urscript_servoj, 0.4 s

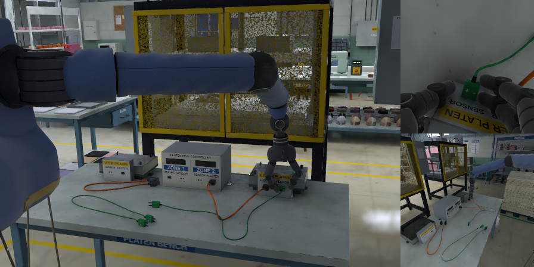R joints 90 57 -112 64 -67 4 -5, 834 -723 61, 6 -7 -100, -25 97 -8, 35, tips 0 -30 176, 15 28 178, -15 28 178. Torso joints 826. Base. Camera -834 -930 700, 92 30 -24, 31 -95 -3
servoj([1.5625, 0.9965, -1.9508, 1.1245, -1.1670, 0.0749, -0.0868])
rq_move(196)
set_thumb([0.000, -0.030, 0.176])
set_index([0.015, 0.028, 0.178])
set_middle([-0.015, 0.028, 0.178])
set_torso([0.826])
set_base([0.000, 0.000, 0.0000])

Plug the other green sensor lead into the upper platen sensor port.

servoj([1.6111, 1.0448, -1.9364, 1.2029, -1.2191, 0.0505, -0.0718])
set_base([0.000, 0.000, -0.0002])
